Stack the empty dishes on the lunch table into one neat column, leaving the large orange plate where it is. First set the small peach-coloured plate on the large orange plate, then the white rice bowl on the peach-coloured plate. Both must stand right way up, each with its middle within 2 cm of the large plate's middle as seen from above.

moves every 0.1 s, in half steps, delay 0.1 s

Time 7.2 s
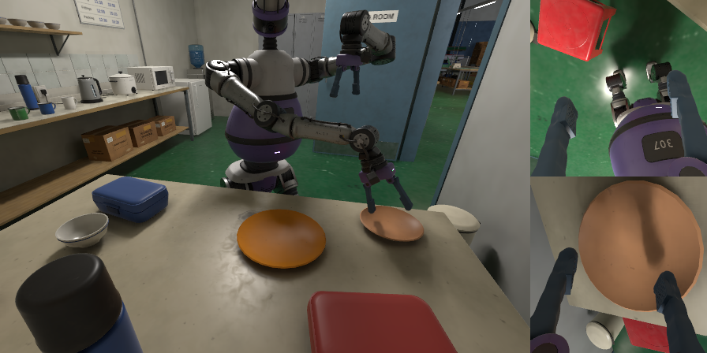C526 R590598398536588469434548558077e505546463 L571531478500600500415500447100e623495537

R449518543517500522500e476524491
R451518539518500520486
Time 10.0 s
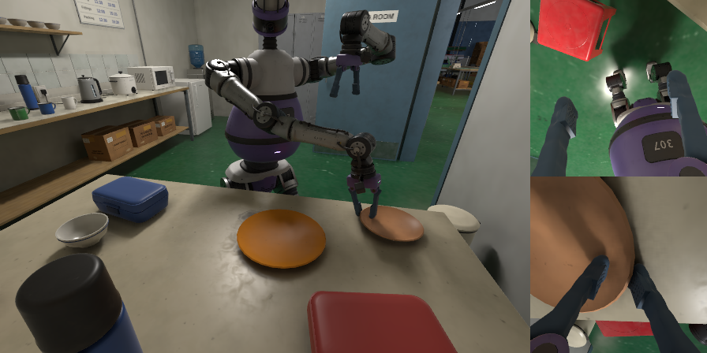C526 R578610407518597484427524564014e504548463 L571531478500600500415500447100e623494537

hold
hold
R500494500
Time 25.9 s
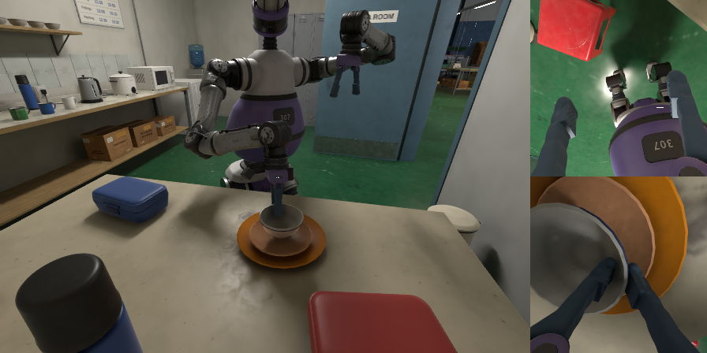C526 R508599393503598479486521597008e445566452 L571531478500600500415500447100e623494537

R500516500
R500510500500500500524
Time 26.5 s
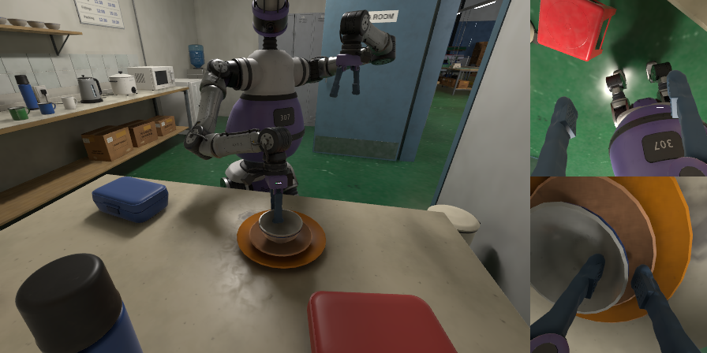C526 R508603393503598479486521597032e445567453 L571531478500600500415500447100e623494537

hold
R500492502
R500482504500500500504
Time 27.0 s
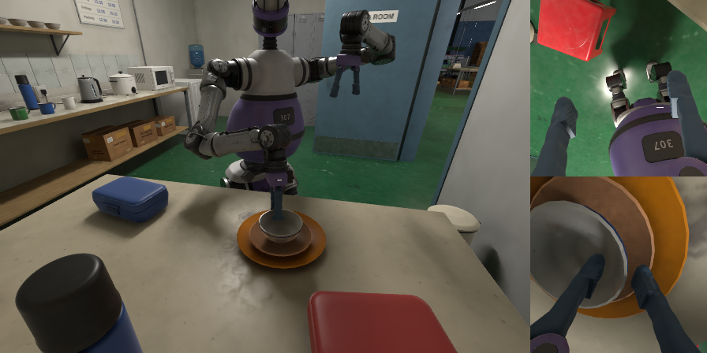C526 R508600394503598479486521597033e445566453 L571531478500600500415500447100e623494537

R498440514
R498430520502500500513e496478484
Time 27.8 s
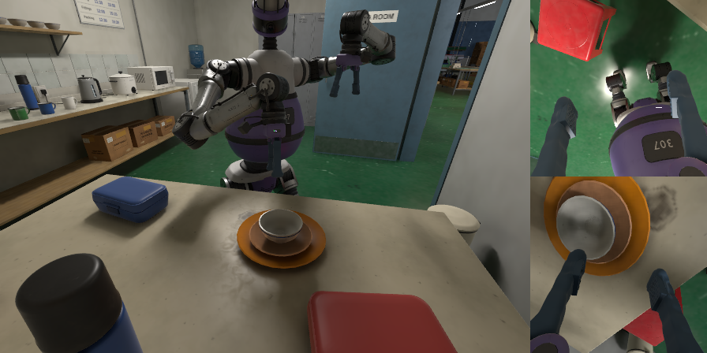C526 R506570404503598479486521597070e440554446 L571531478500600500415500447100e623494537

R498488506e496490496
R500496502
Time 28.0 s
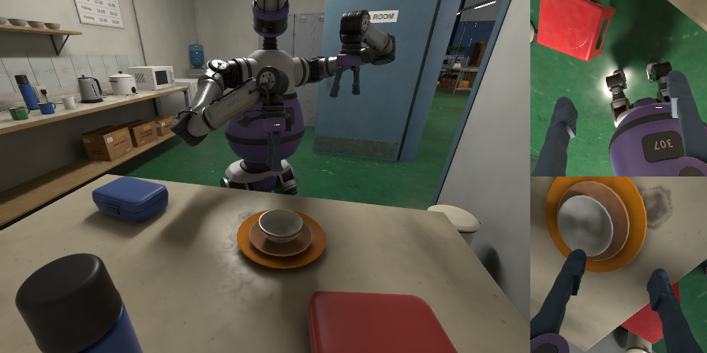C526 R506568405502598479486521597070e439551445 L571531478500600500415500447100e623495537

hold
hold
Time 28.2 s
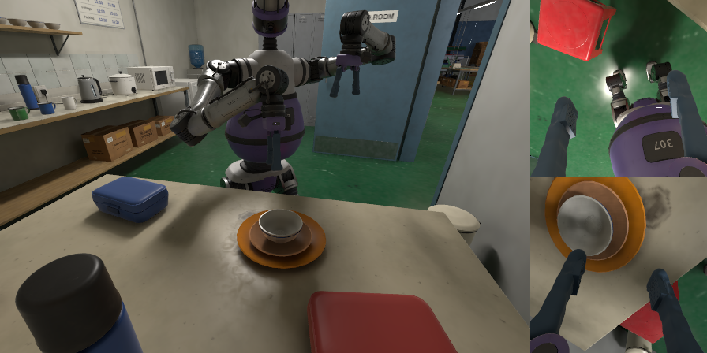C526 R506567405502598479486521597070e439551444 L571531478500600500415500447100e623495537

hold
hold
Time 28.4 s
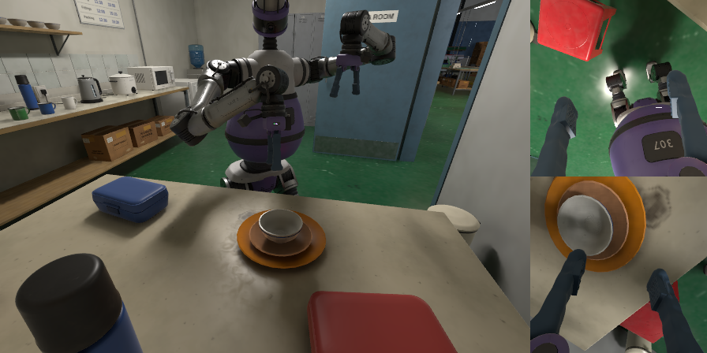C526 R506568405502598480486521597070e439551444 L571531478500600500415500447100e623495537

hold
hold
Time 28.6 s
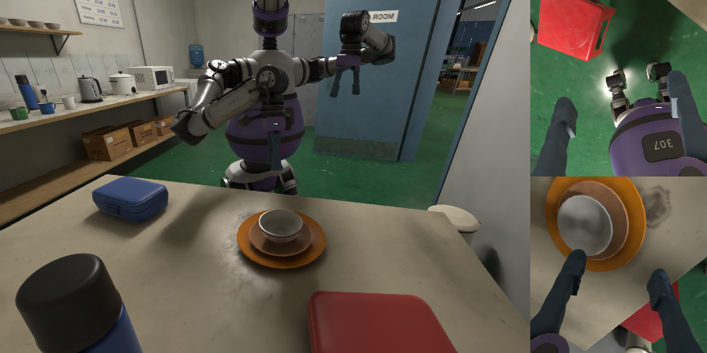C526 R506568405502598480486521597070e439551444 L571531478500600500415500447100e623495537

hold
hold
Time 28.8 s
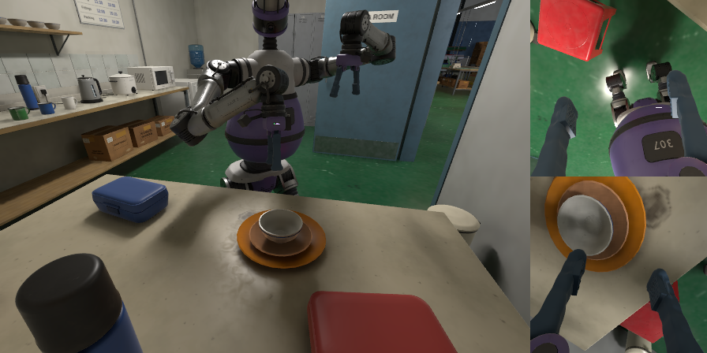C526 R506568405502598480486521597070e439551444 L571531478500600500415500447100e623495537

done
